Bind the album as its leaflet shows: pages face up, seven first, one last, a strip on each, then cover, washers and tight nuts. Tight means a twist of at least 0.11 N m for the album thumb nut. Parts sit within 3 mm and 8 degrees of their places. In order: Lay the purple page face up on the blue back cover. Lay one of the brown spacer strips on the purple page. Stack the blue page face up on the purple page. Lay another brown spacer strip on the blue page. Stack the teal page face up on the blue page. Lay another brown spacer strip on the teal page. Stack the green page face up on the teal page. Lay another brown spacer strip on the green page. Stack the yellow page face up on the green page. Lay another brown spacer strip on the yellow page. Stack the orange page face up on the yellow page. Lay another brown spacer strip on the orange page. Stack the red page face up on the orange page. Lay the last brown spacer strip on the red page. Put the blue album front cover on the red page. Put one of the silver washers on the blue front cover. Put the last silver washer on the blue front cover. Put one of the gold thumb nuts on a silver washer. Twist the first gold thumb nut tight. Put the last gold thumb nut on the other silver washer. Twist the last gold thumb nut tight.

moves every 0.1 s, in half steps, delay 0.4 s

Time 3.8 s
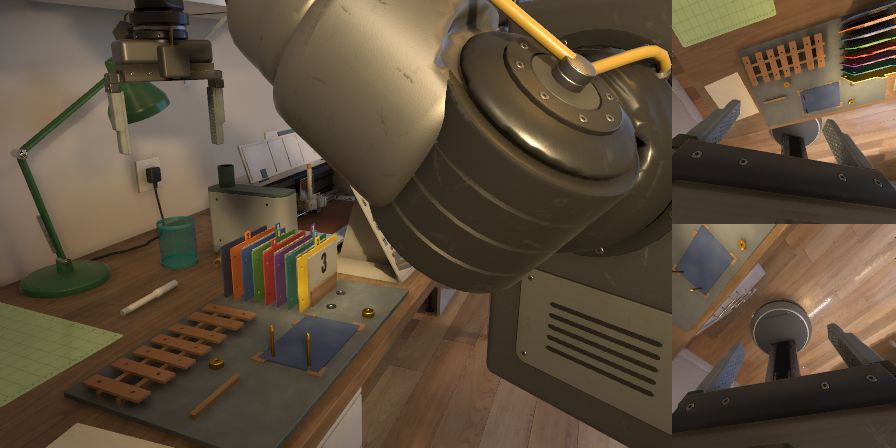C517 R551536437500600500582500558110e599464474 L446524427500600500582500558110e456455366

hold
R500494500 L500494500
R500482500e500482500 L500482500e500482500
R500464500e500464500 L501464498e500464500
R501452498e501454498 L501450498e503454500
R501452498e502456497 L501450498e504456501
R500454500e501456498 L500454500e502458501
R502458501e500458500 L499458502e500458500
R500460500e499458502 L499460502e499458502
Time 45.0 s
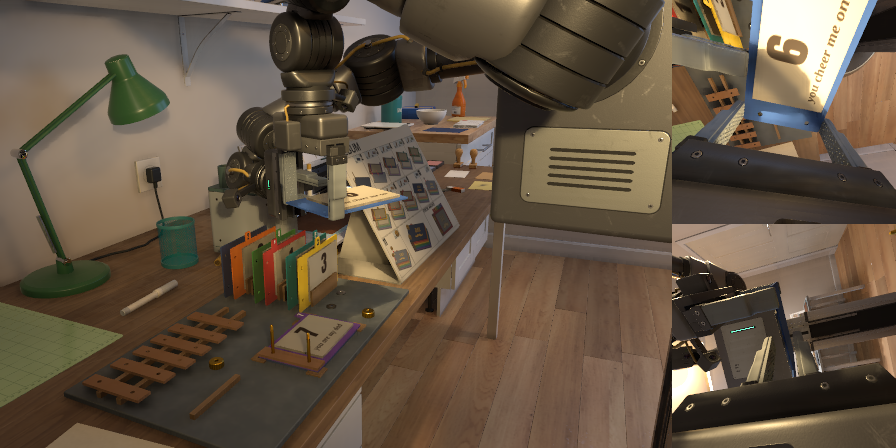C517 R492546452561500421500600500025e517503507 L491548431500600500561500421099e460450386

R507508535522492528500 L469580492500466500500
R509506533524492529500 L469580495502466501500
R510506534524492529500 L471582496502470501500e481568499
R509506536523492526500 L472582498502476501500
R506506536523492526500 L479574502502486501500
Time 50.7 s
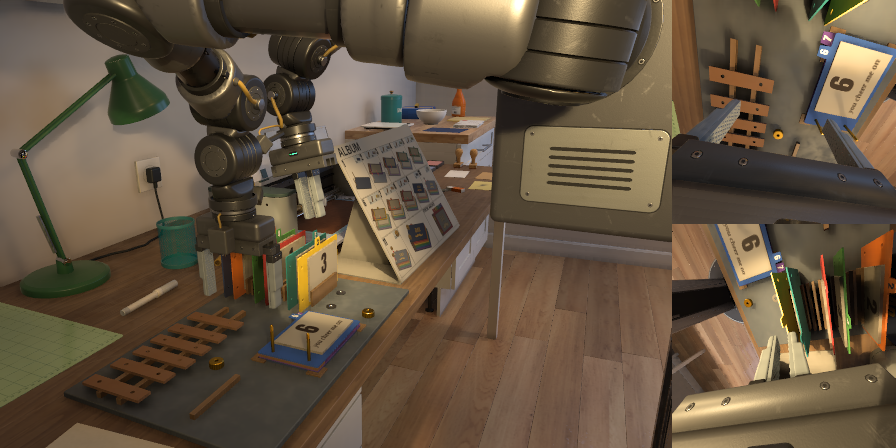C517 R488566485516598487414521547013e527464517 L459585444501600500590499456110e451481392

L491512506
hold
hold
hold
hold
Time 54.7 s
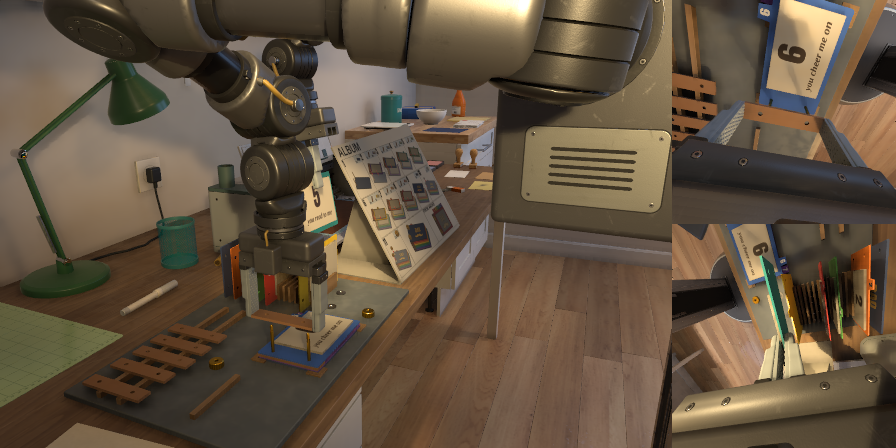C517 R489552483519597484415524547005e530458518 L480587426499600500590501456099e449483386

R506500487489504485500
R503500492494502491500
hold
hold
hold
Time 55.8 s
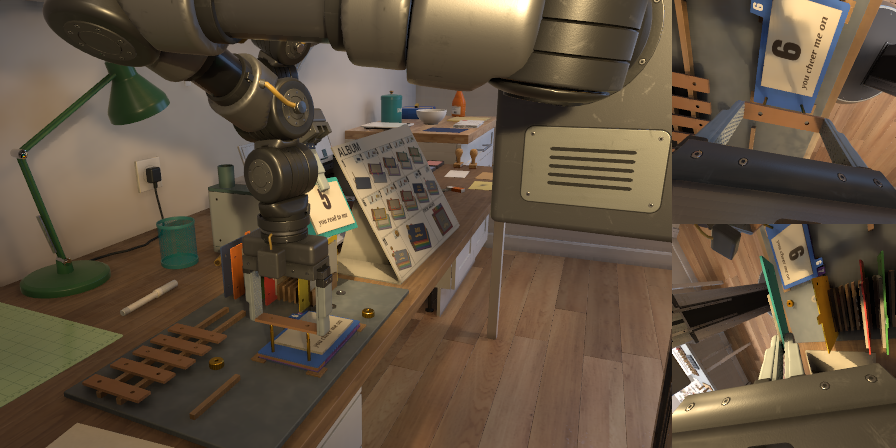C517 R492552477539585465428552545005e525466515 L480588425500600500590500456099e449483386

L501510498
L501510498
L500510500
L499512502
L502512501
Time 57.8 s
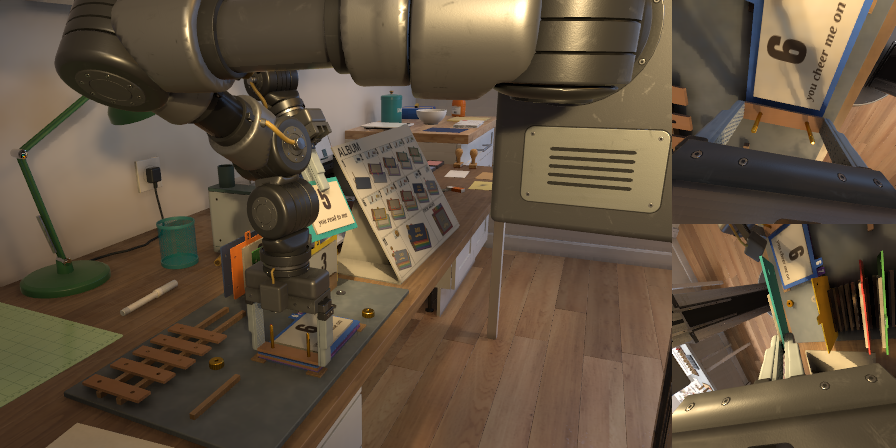C517 R492552477539585465427552545005e525466515 L480600425500600500590500456099e449494387

hold
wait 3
R503498495495502497500 L501482498e500480503
R507496483489504488500 L501452498e501456498
R510496475483506478500 L502424501500504500500e502434494
R513496468478508472500 L500406500500506500500e503420485
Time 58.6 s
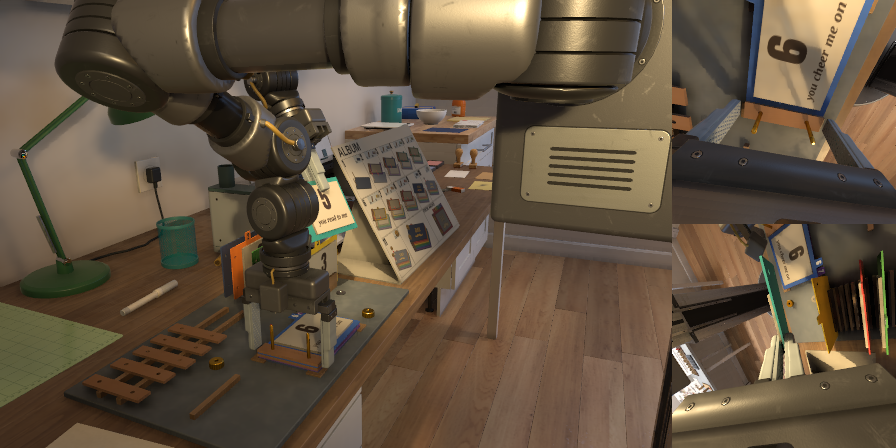C517 R492552477539585465427552545005e525466515 L480600425500600500590500456110e449494387

R511492464476508471500 L498398499500512500500e505412479
R513496465475508470500 L498396496498520499500e510412475
R511494466475510470500 L500396497498524499500e514412473
R511494466475510470500 L500398497500526500500e518412468
R511492466476508471500 L500398497500526500500
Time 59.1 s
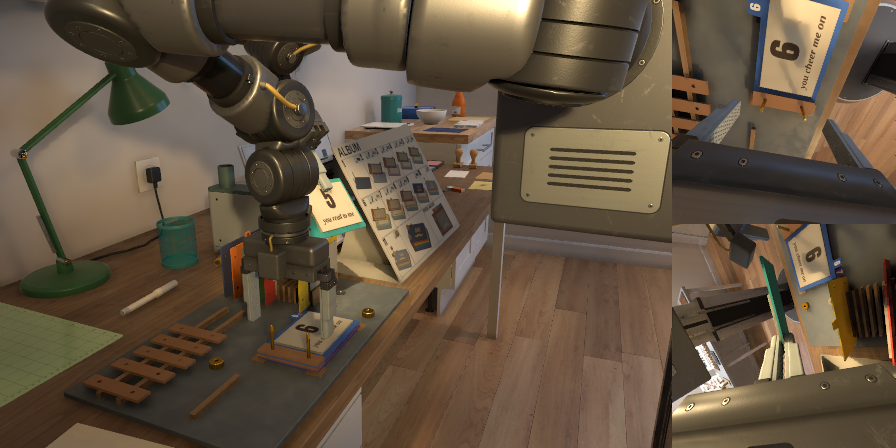C517 R494551473548575454437566541005e522470513 L480585425499600500589501453110e449481386

R510492465476508471500 L498396496500526500500
R510492465475510470500 L509408509498526499500
R509492467475510470500e502552514 L525430530498524499500
R509492470474508472500e507554522 L538460547498522499500
R510492473474508472500e512560528 L540488550500516500500
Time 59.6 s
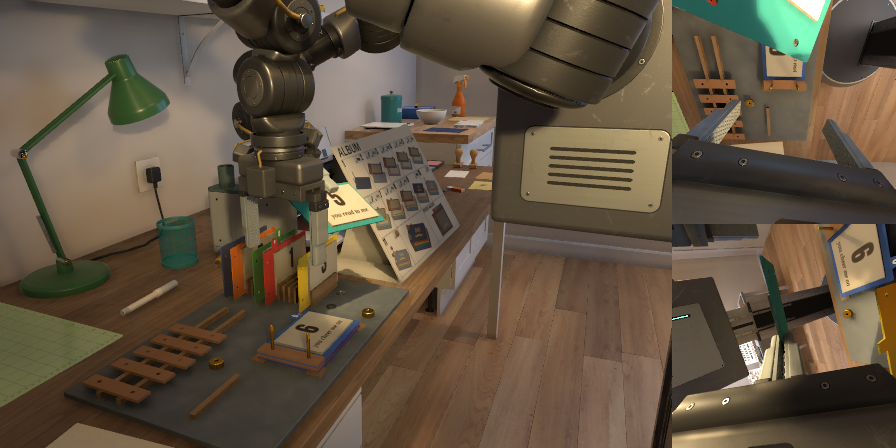C517 R497549464561547436462588528005e517480507 L480558424500600500577501436110e454458378

R506492475480510473500e514558529 L529504538500508500500
R503494478483508478500e512550521 L513506516
R502496484488504486500 L503502502
R501498491495502494500
hold
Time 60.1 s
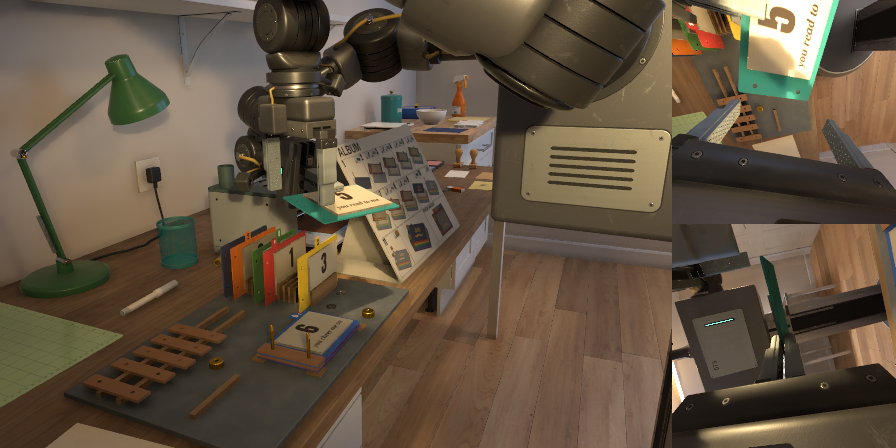C517 R499547454563510423491599506005e518497511 L487543433500600500562500421110e461447384

hold
hold
L500516500
L501530498
L501526498500502500500
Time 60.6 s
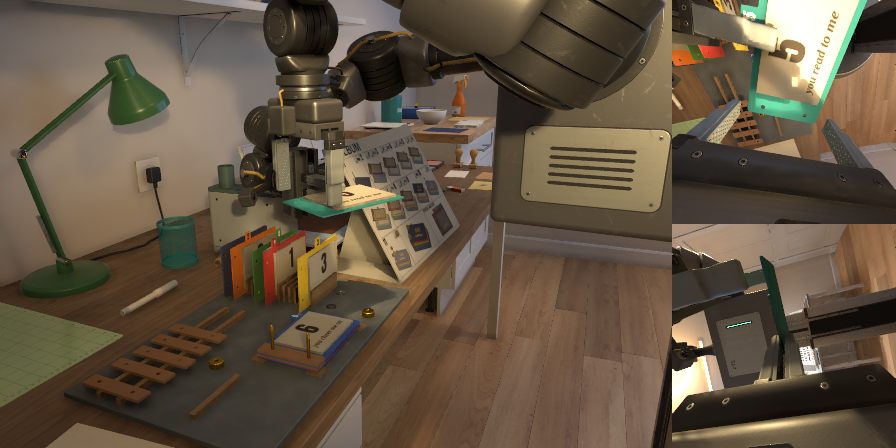C517 R500546452561500421500600500005e519501512 L488543434500600500561500421110e461447385

L500512500
hold
hold
L500498500500500500478
hold
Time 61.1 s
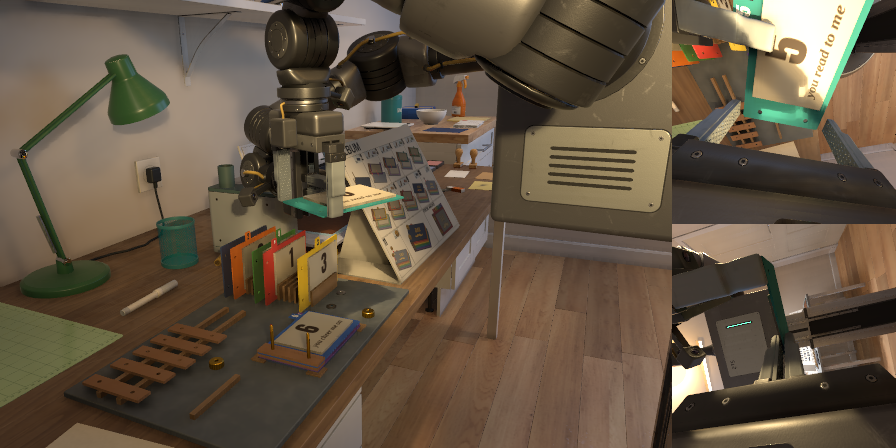C517 R500546452561500421500600500005e519501512 L488548434500600500561500421110e460450387

hold
hold
hold
hold
hold
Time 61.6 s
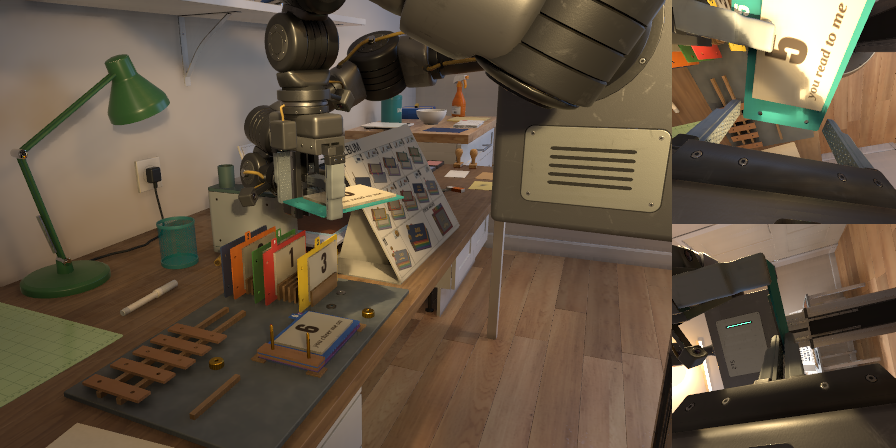C517 R500546452561500421500600500005e519501512 L488548434500600500561500421101e460450387

hold
hold
hold
R500500500500500500520
hold
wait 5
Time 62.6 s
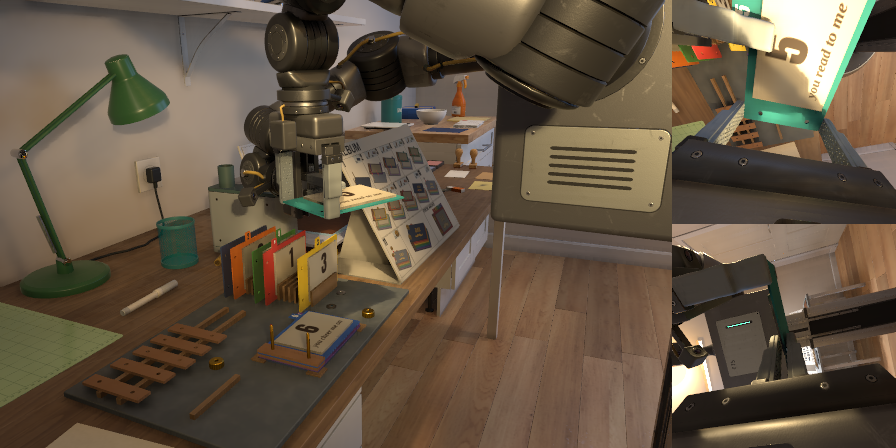C517 R500546452562500421500600500016e519501512 L488548434500600500561500421099e460450387

hold
R498500503 L503500495
R481500523 L516500477
R466500545502500501500 L529504459500498500500e500492486
R470502550509498511500 L520528458500488500500e491512491
R484504543517494522500 L500556468500476500500e480540501
R493506537522492525500 L483574483500470500500e472560505
R497508532523492526500 L471578492500468500500e473566503
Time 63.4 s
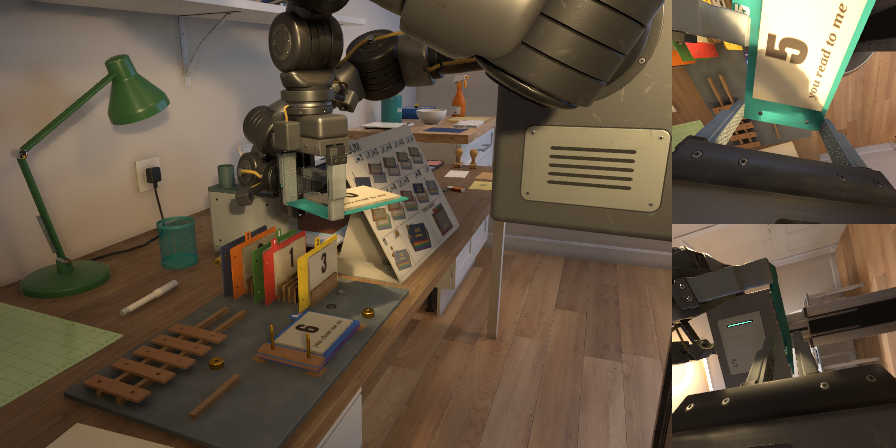C517 R497546455561500421500600500025e519500511 L490548431500600500561500421099e459450386

R499508529522492528500 L469578495500466500500
R502506528522492528500 L469578495500466500500
R502506528523492526500 L471582496500470500500
R499506529523492526500 L471582499502476501500
R496506529522492528500 L477574501502484501500
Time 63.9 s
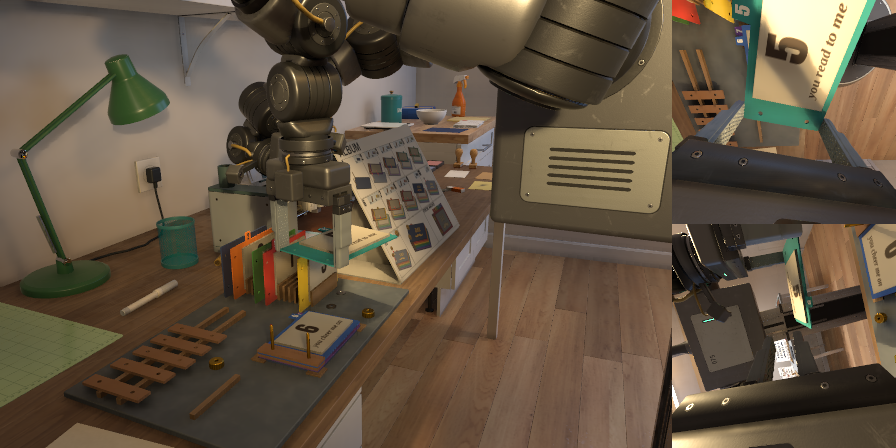C517 R494548465563525427480597516025e518490510 L488564425500600500578500437099e455461386

R498506528522492528500 L485560504e495548507
R500504524519492521500 L493532503
R502502518514494515500 L499510502
R501502508507498510500
hold
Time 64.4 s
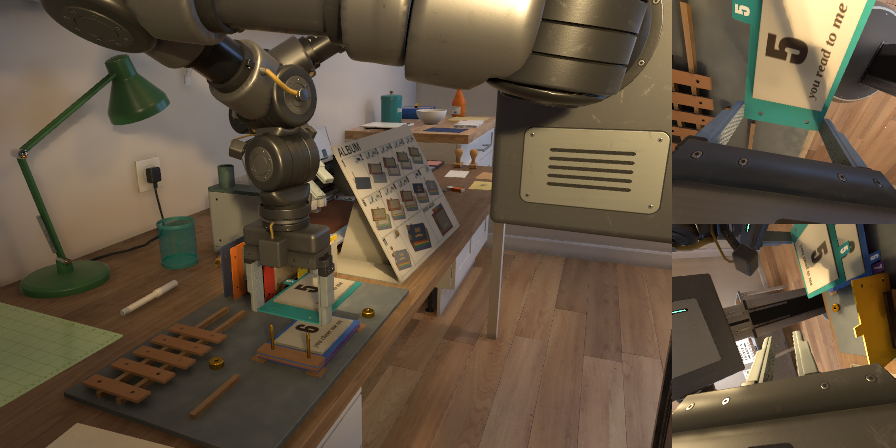C517 R493550473558554439455584532025e520476511 L481585425500600500590500456099e449480385

R499500502
hold
hold
L501504498
L500508500
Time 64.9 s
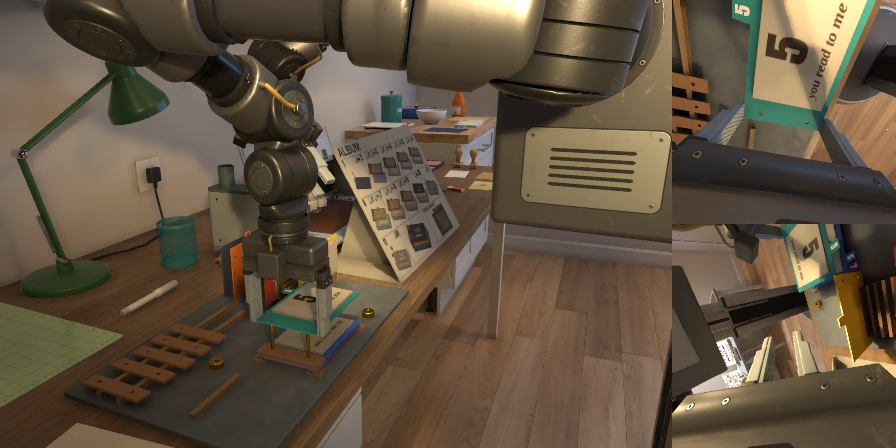C517 R493550476553565446446576537025e522469512 L480588425500600500590500456099e449483386

L500510500
L500510500
L500512500
L500512500
L501510498
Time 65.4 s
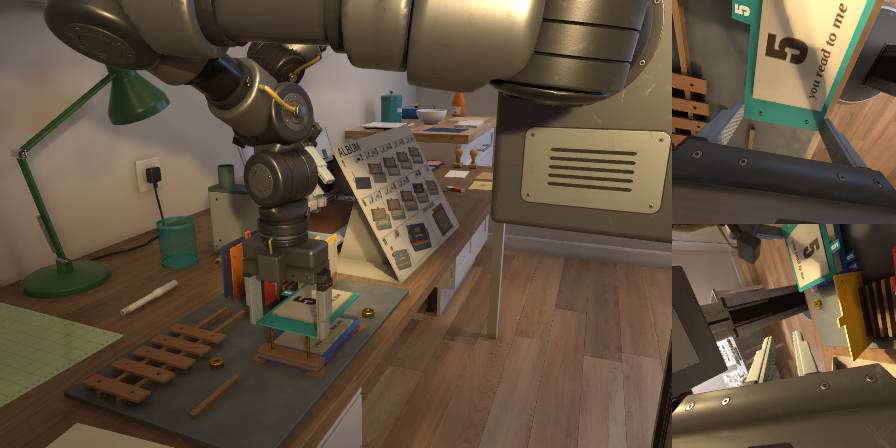C517 R493550476553565446446576537025e522469512 L480589425500600500590500456099e449484386

L500510500
L500510500
L500510500
L500510500
L500512500
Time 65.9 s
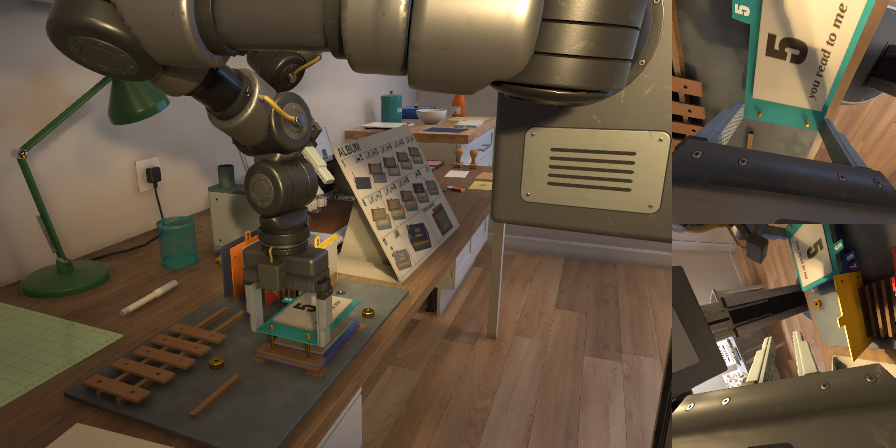C517 R493550476553565446446576537025e522469512 L480592425500600500590500456099e449487386

L503512500
L501510498
L500510500
L500510500
L500512500
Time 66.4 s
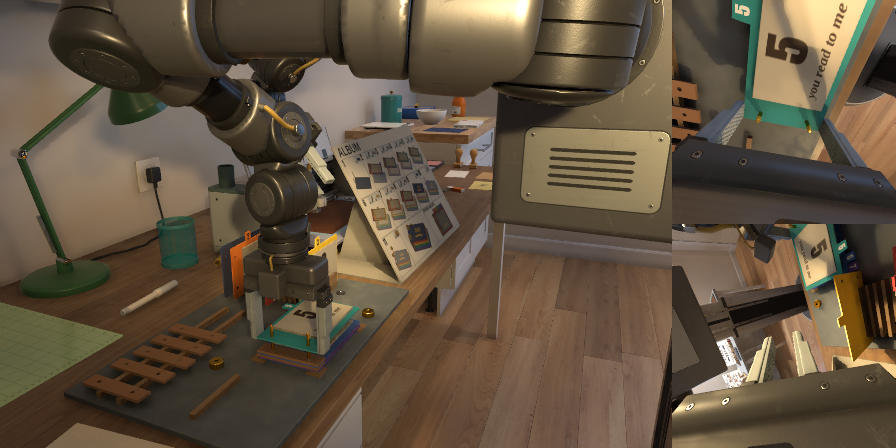C517 R493550476553565446446576537025e522469512 L480595425500600500590500456099e449489387

L500510500
L502506501
hold
hold
hold
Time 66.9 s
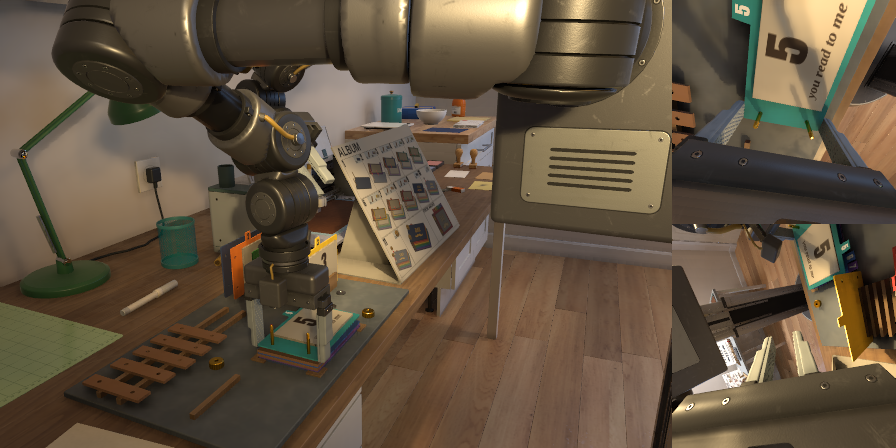C517 R493550476553565446446576537025e522469512 L480598425500600500590500456099e449492387

L500500500500500500514
hold
hold
hold
R495506504505498503488
R486514510511496512500
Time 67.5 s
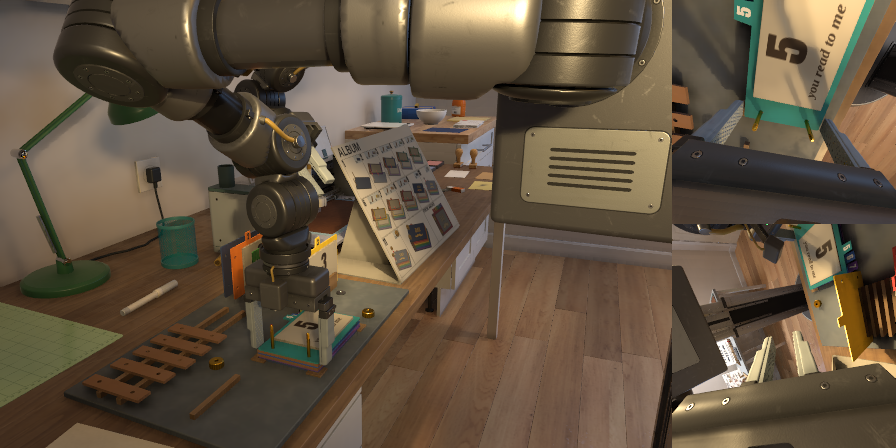C517 R493550476553565446446576537025e522469512 L480599425500600500590500456110e449493387

R476522517517494522500 L500482500
R469528522520492527500 L500454500e501456498
R468530524524492529500 L489436505
R468530524525492530500e499490492 L471434514
R467530526525492530500e500498497 L447452526
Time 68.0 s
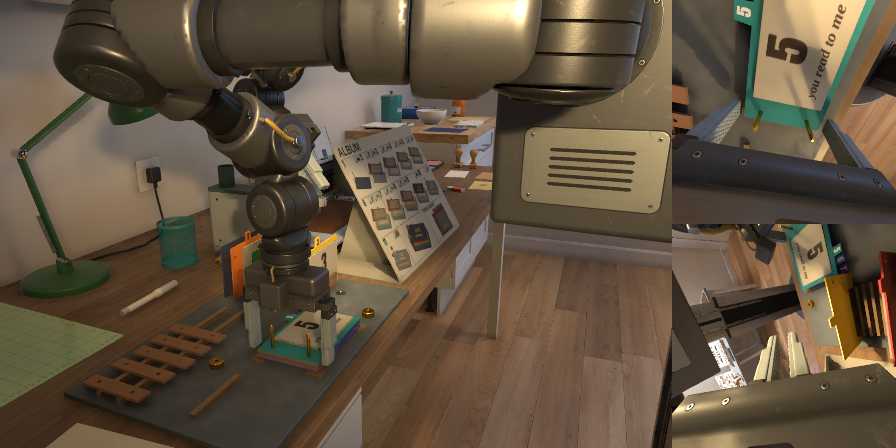C517 R491552478550571450441570540013e522468511 L480599425500600500590500456110e449493387

R464530526524492529500e500504503 L425478537
R463528528524492529500e501508508 L411498543
R463528528524492529500e500512510 L408504543
R467528526525492530500e501514513 L413512544
R467526526525492530500e501518516 L414526542
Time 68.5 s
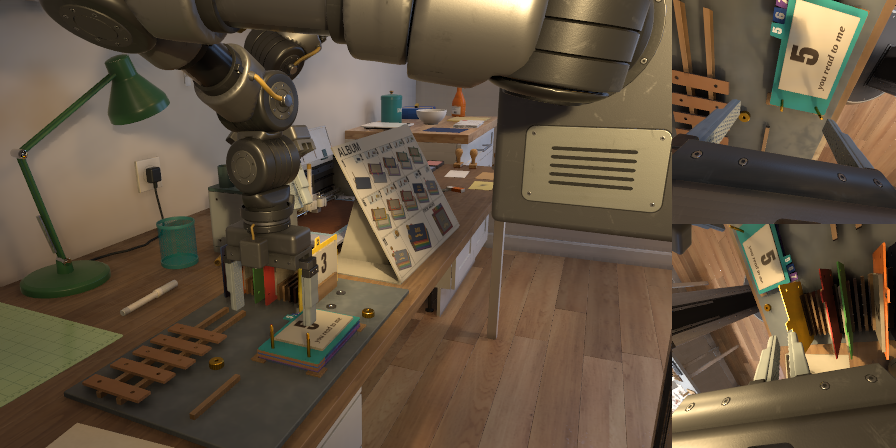C517 R483561484532590471423543547013e522466509 L472585429500600500590500456110e449480385

R468522524522492525500e502514511 L425536537
R475520519518494520500 L438544529
R483512510512496514500 L459536520
R492504504 L483520507
hold
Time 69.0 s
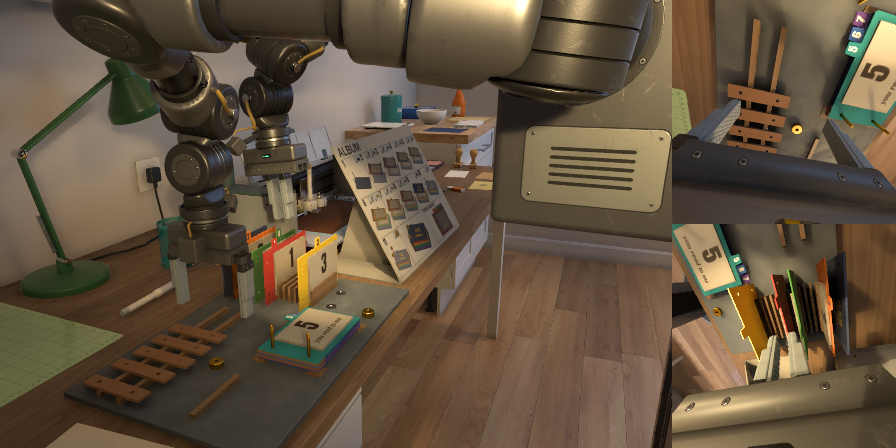C517 R473568491508599493412510546013e522469512 L449588440501600500590499456110e450483388

hold
hold
R500518500 L502516501
R500536500 L502532501
R501546498e493546507 L502532501
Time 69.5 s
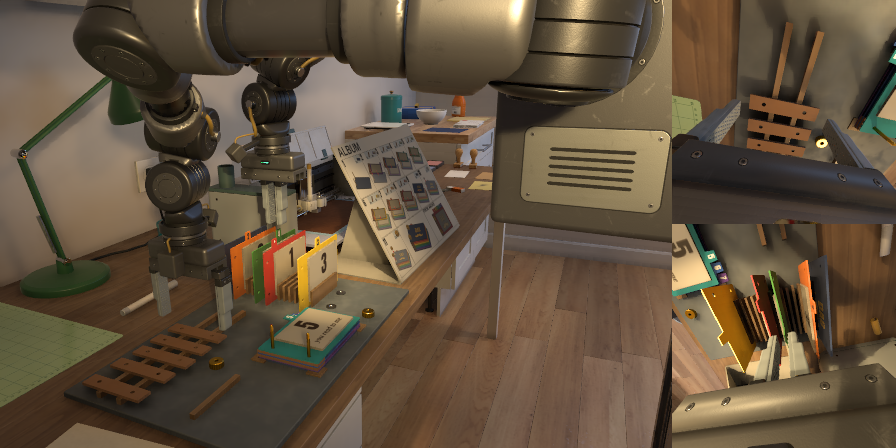C517 R470570493500600500410500544013e522470512 L442594443500600500590500456110e451489394

R500546500 L500522500
R502542501 L500510500
R502534501
R501518498
hold
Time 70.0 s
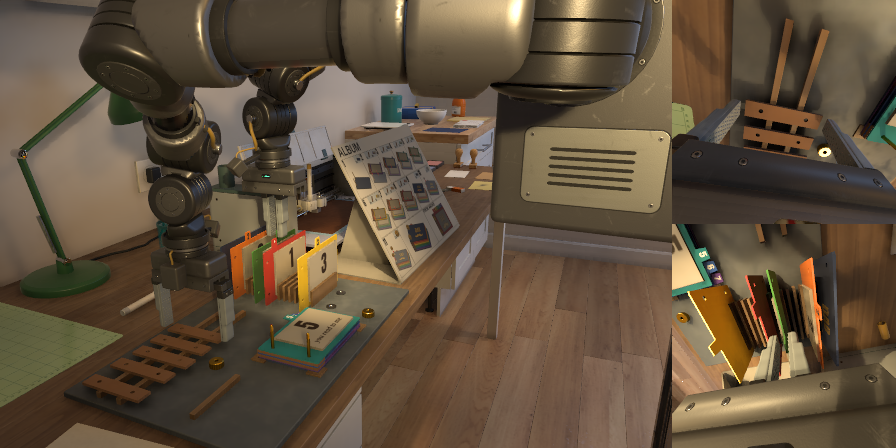C517 R470577493500600500410501544013e521475512 L442599444500600500590500456110e452493394

hold
R500500500500500500487 L502500501500500500478
hold
hold
hold
hold
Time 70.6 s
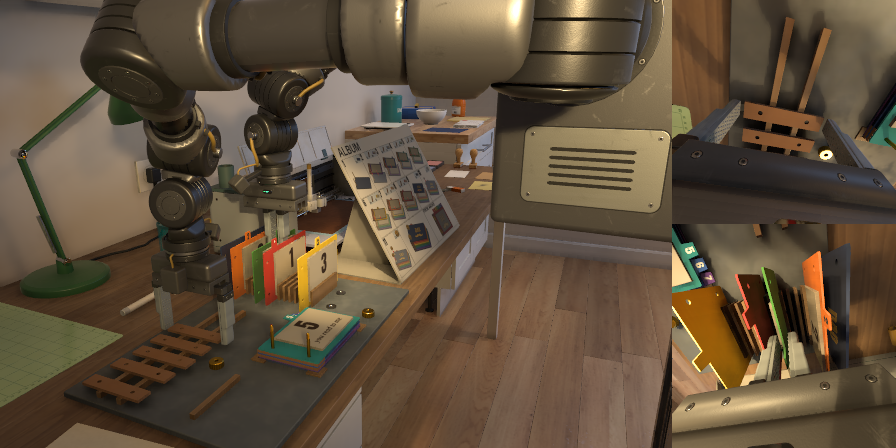C517 R470583493500600500410500544013e520481513 L442600444500600500590500456110e452494395

hold
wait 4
R500484500 L505484496
R500454500 L512454494
R500426500 L534440483e493446475
R503410500500500503500 L565452467
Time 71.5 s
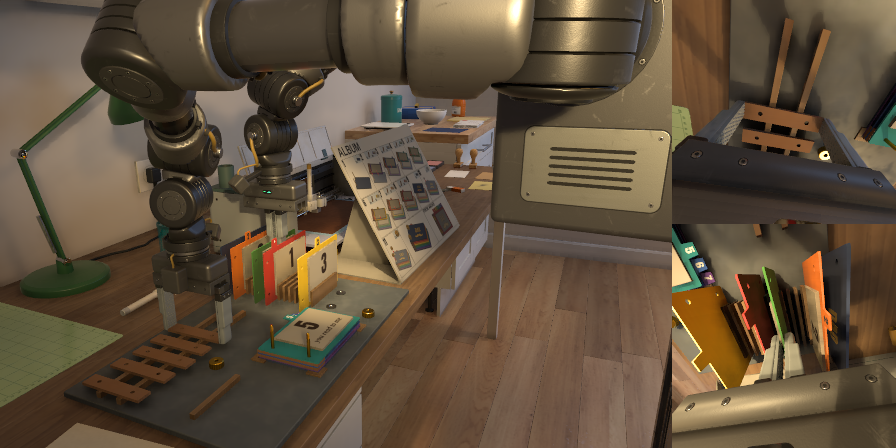C517 R470583493501600500410501544005e520482512 L442600444500600500590500456099e452494395

R503402500 L584468457
R500400500 L590474456
R507418493496502492500e514444490 L591478454
R525446481489504485500e509462491 L594484454
R540474472483506478500 L587494456
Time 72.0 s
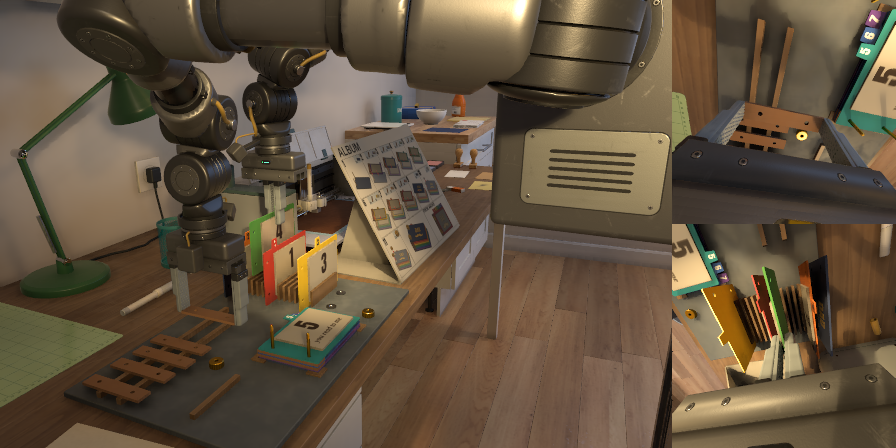C517 R470567493499600500410500544005e522472514 L452590439499600500590501456099e450485390

R546494469478508475500 L577508464
R547500467478508472500 L555512475e502508511
R547502467478508472500 L525508488
R547500465478508472500
R547500465477508474500
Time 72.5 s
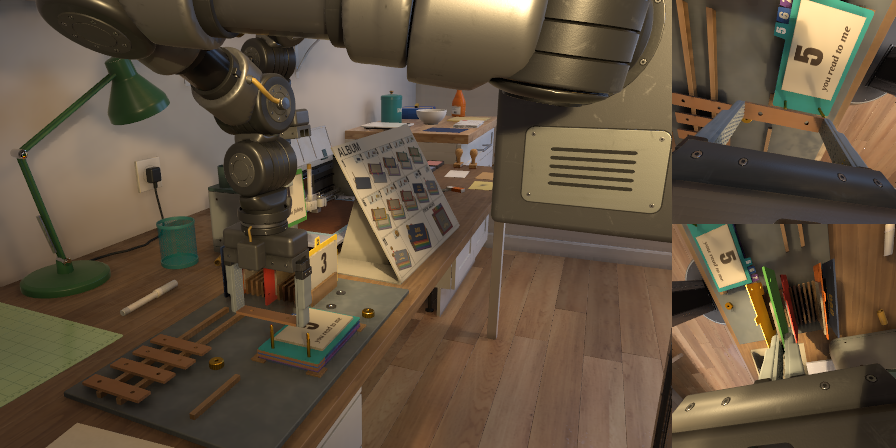C517 R476552489511599491412513546005e526461513 L475586427499600501590501456099e449482384

R541500470480506476500
R533498477484504481500
R520498485489502488500
R510500493
hold
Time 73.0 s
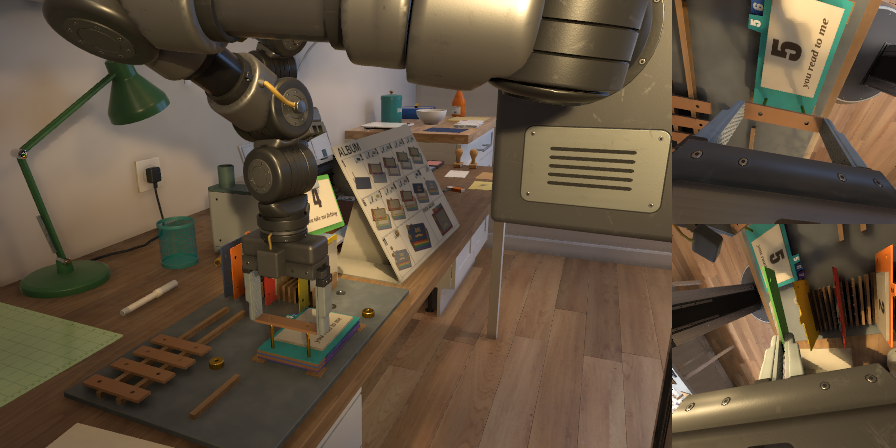C517 R488552480532590470423543547005e525466516 L480587425500600500590500456099e449483386

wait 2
L502502501
L502506501
L502510501
L500512500
L500510500
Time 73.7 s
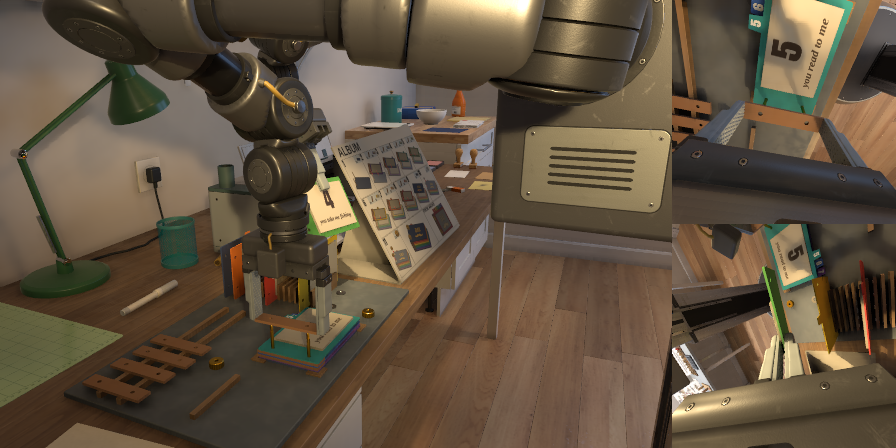C517 R492552477539585464427552545005e525469517 L480587425500600500590500456099e449483386

L500510500
L501510498
L501512498
L500512500
L500510500
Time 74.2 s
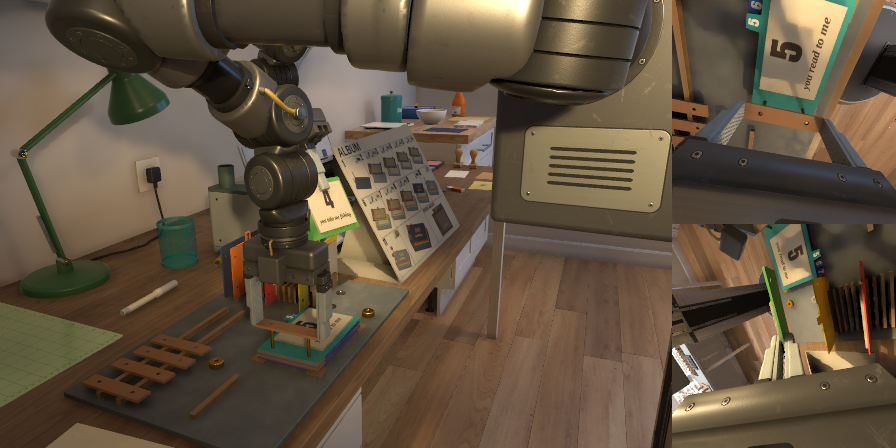C517 R492552477538585464427552545005e525469517 L480590425500600500590500456099e449485386

L500510500
L502510501
L502512501
L500512500
L500510500
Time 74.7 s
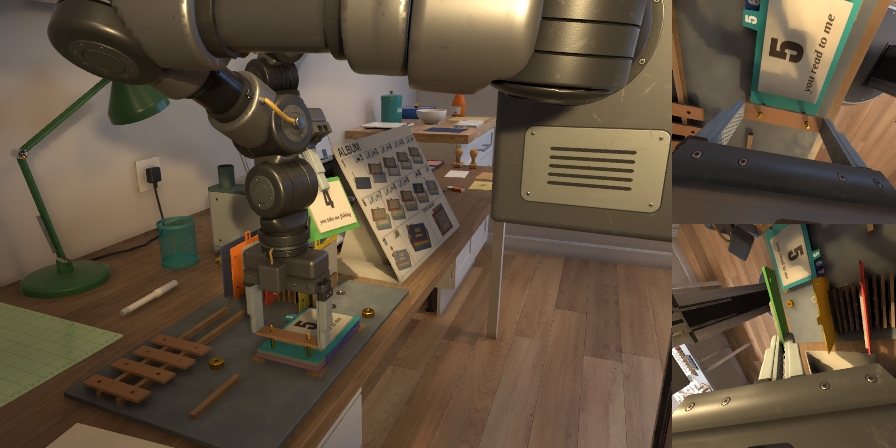C517 R492552477538585464427552545005e525469517 L480593425500600500590500456099e449488387

L500510500
L500510500
L500512500
L501508498
L501504498
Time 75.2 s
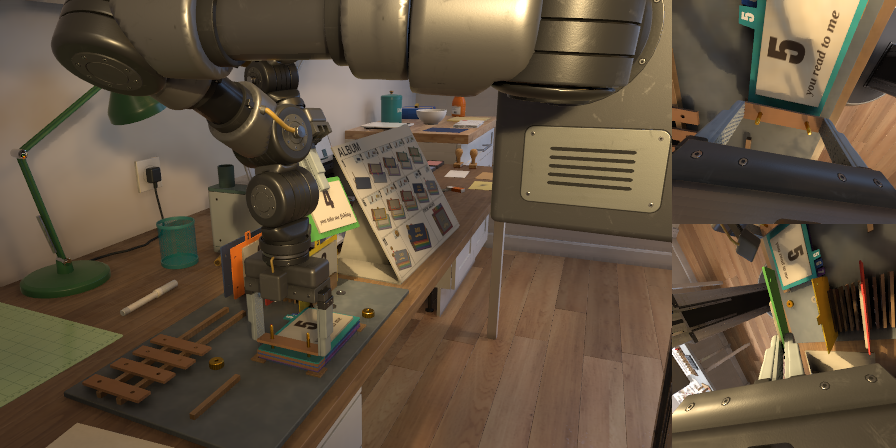C517 R492552477538585464427552545005e525469517 L480596425500600500590500456099e449490387

L500500500
hold
hold
L500500500500500500514
hold
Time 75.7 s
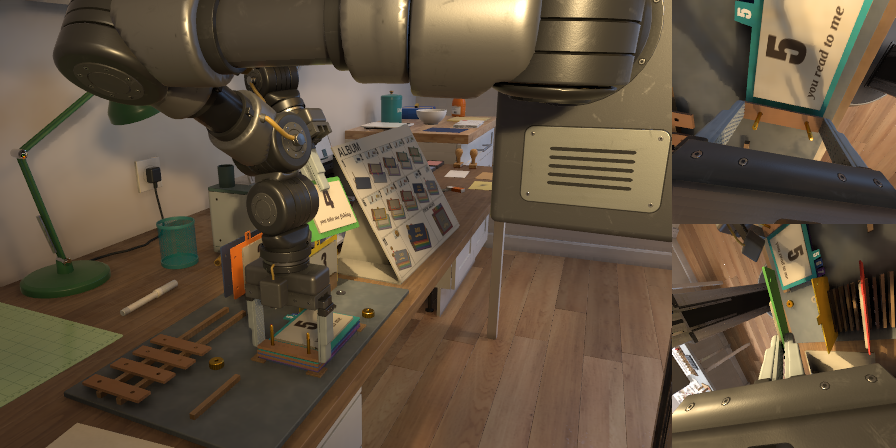C517 R492552477538585464427552545005e525469517 L480598425500600500590500456099e449492387

hold
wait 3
R502498494496502495500 L500482500
R506498485488504486500 L500454500
R508498474483506478500 L500426500500504500500e503434495
R510496465480508473500 L500408500500508500500e505416489
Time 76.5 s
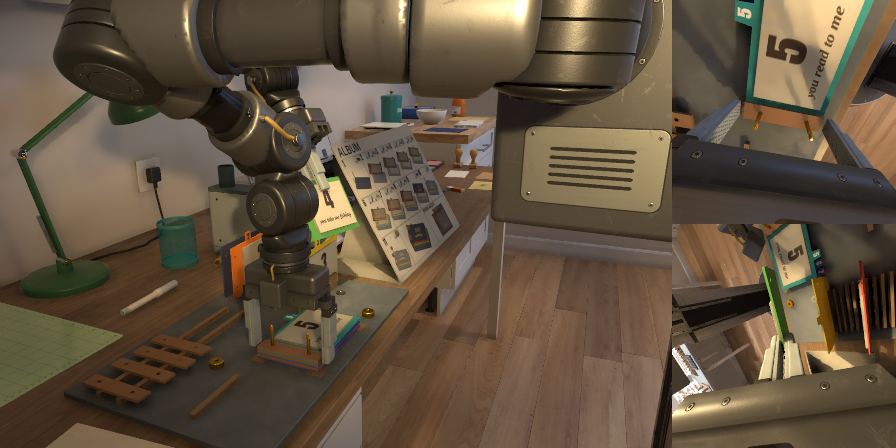C517 R492552477538585464427552545005e525469517 L480598425500600500590500456110e449492387

R509494463476510471500 L500398497500514500500e508412481
R511492464475510470500 L499398494500520500500e512414476
R511492464475508470500 L498400496498524499500e516416474
R509494463475508470500 L500398497498526499500e519416469
R508494464475508470500e487534484 L500398497500526500500e521420466
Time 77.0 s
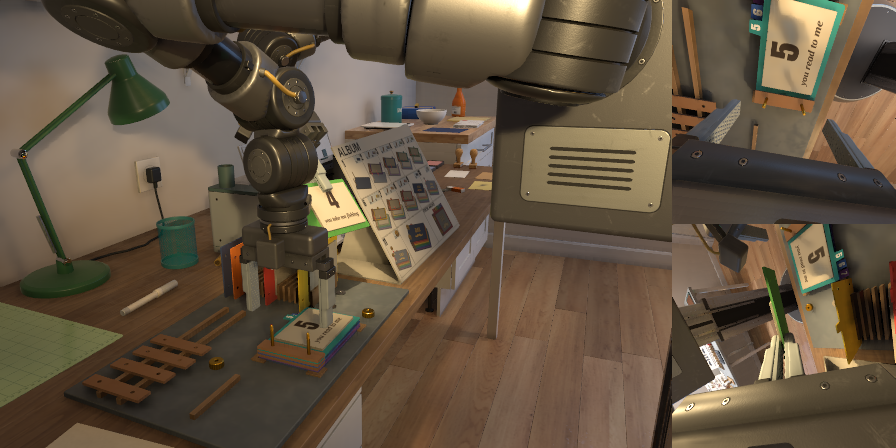C517 R494551471550572452439569540005e521473512 L480581425500600500588500452110e449480385

R507492466476508471500e496536502 L498398496500526500500e525422464
R509492467476510471500e500544517 L509412509498524499500
R509492467476510471500e504550522 L527436531498524499500
R506492467475510470500e504558525 L540464548500520500500
R505492469475510470500e508562523 L540490550500514500500
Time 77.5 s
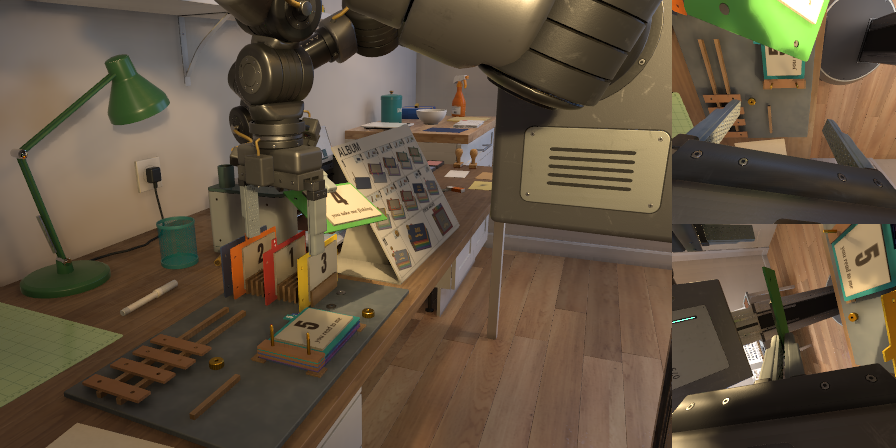C517 R496549462562543434464590526005e516481504 L480554424500600501575501434110e454457377

R504492473477510474500e511560522 L529504535500508500500
R502494477482508480500e511550520 L513504516
R502496484488504486500e508536516 L503502502
R501496491 L501500498500500500500
hold
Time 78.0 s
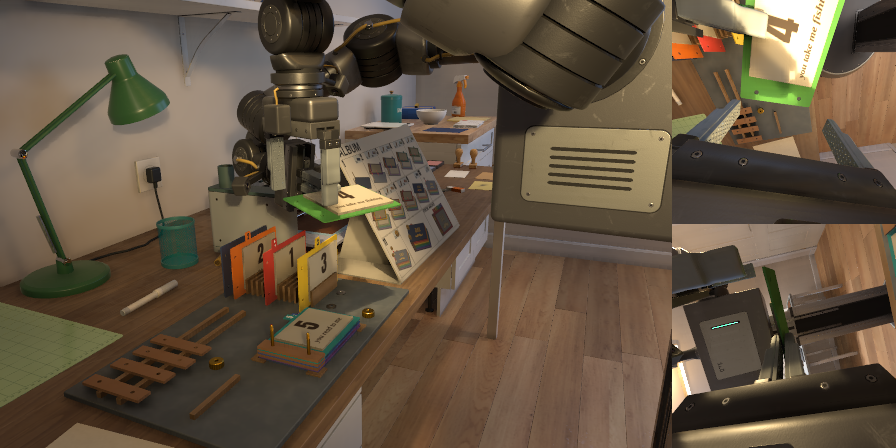C517 R498547453563511423492599507005e517494508 L487543433500600500562500421110e461446382

hold
hold
L498516499
L498530499
L500524500
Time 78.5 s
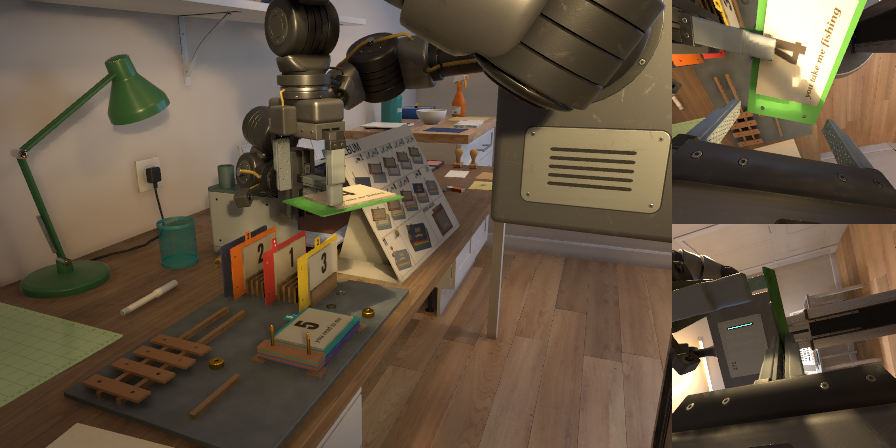C517 R498546450562500421500600500005e519502511 L488543434500600500561500421110e462446385

L500510500
R500500500
hold
hold
L500500500500500500478
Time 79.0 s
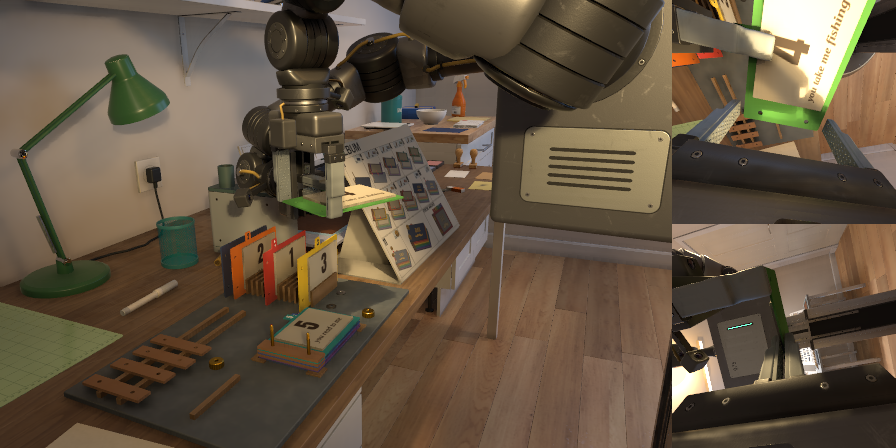C517 R498546451562500421500600500005e519502511 L488547434500600500561500421110e460449387

hold
hold
hold
hold
hold
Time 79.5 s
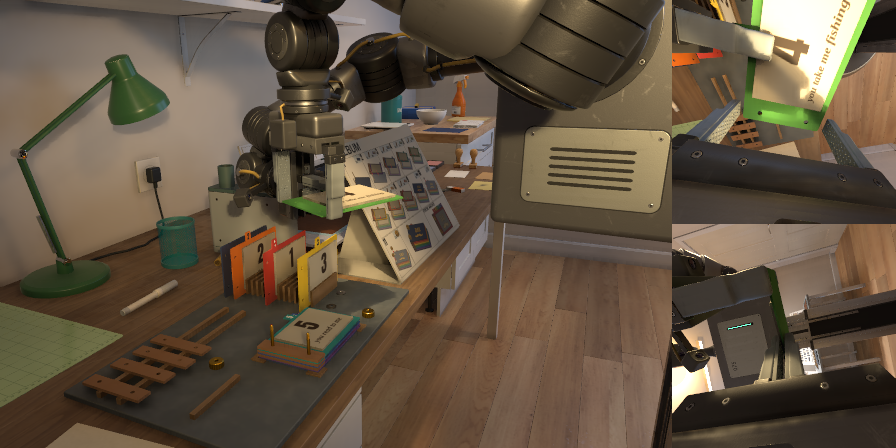C517 R498546450562500421500600500005e519502511 L488548434500600500561500421108e460450387

hold
hold
R500500500500500500520
hold
hold
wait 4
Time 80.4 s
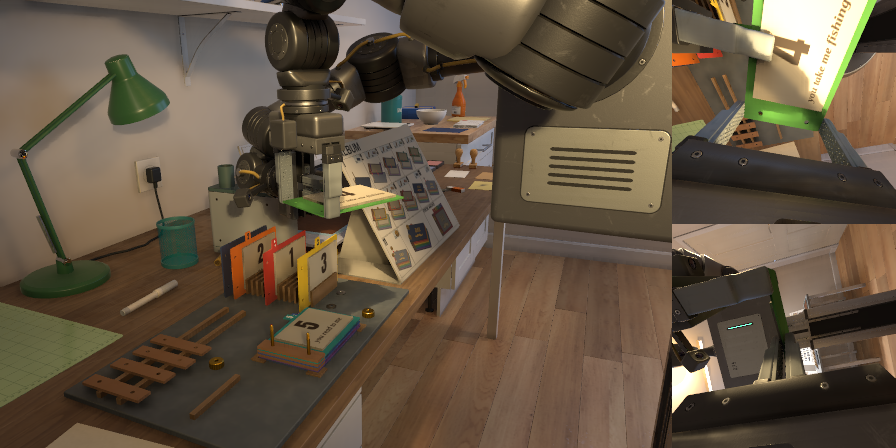C517 R498546450562500421500600500013e519502511 L488548434500600500561500421099e460450387

hold
R498500503 L502500497
R483500525 L518500478
R468500546502500501500 L529504459500498500500
R471502551509498511500 L520528458500488500500
R486504544518494520500 L500556468498478499500
R496506537522492525500 L481572482498472499500
R501508533522492528500 L471578492500468500500e473562503
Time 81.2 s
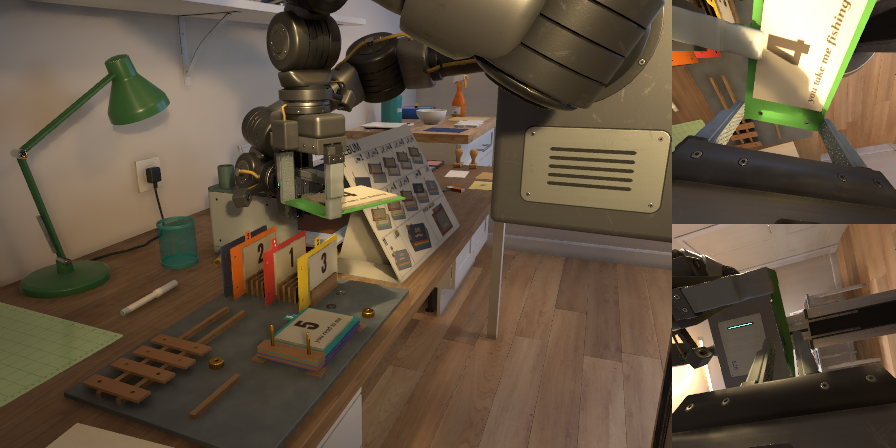C517 R497546453562500421500600500025e518501510 L489548432500600500561500421099e460450386

R502508531522492528500 L469580495502466501500e478564504
R504506530522492528500 L471578496502466501500
R504506530523492526500 L471582496502470501500
R502506531523492526500 L471584499500476500500
R501506533523492526500 L476576503500486500500
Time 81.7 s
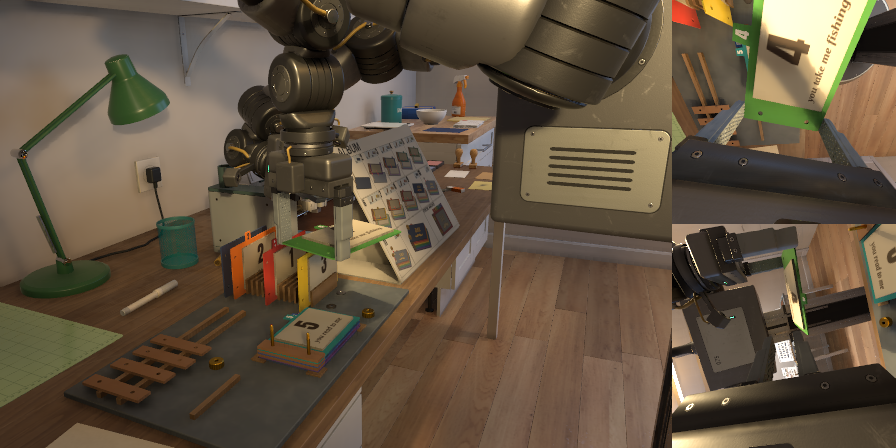C517 R493548464563522426482597514025e518491510 L489562425500600499576499435099e455461386

R500506532523492526500 L485558504502494501500
R502504526518492523500 L495532504502498501500
R502502518513494516500
R500500510507498510500 L500500500
hold
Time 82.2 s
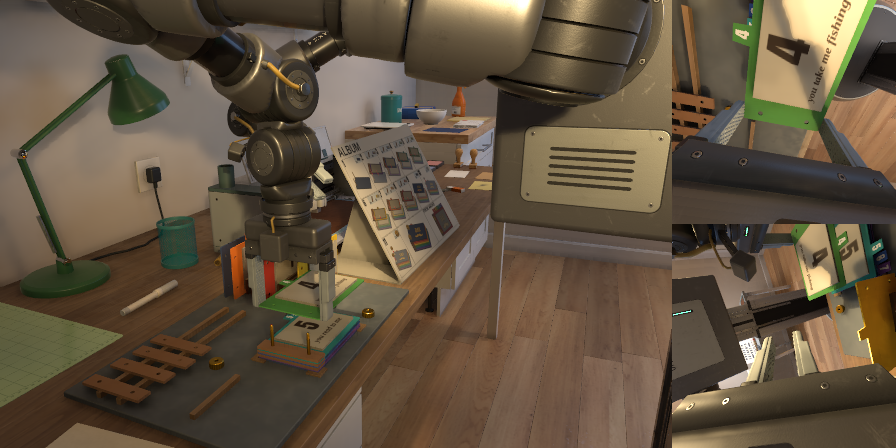C517 R493550473558554439456584532025e521473512 L481585425500600499589499455099e449482386

R500500500
hold
hold
hold
R501500498
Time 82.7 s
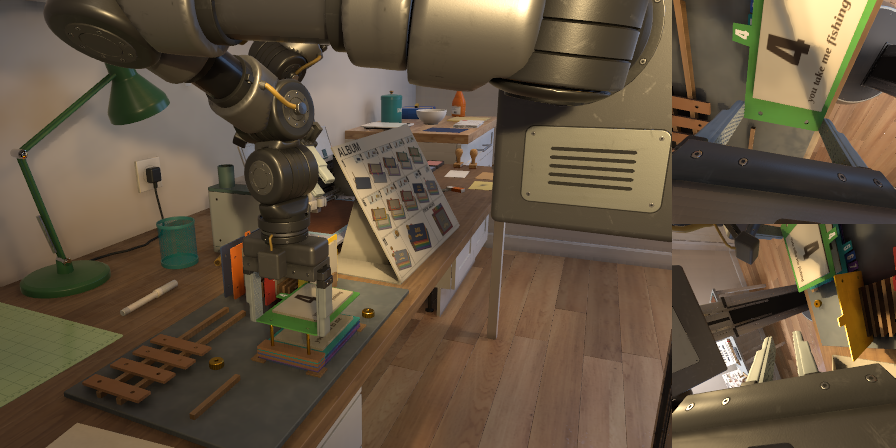C517 R493550476553565446446576537025e523468512 L480588425500600500590500456099e449484386

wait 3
L500504500
L500508500
L500510500
L500510500
L503510500500498500500e503506507
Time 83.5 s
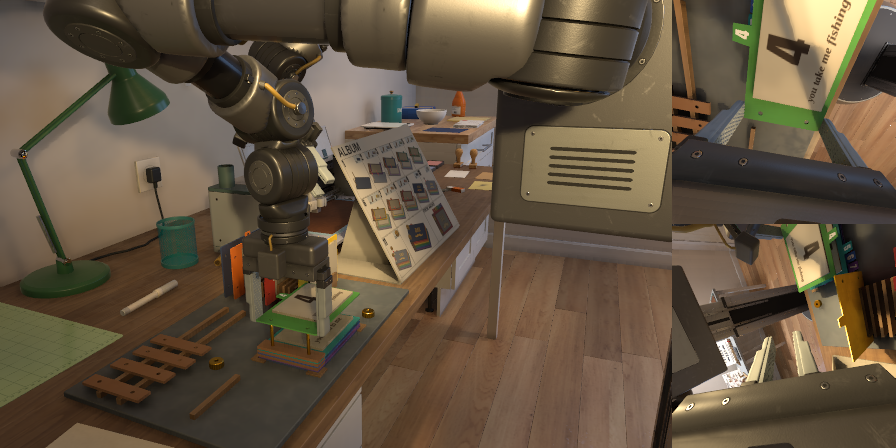C517 R493550476554565446446576537025e522469512 L480588425500600500590500456099e449484386

L503512500e501502506
L502510501e500508503
L500510500e498508499
L500510500
L500510500
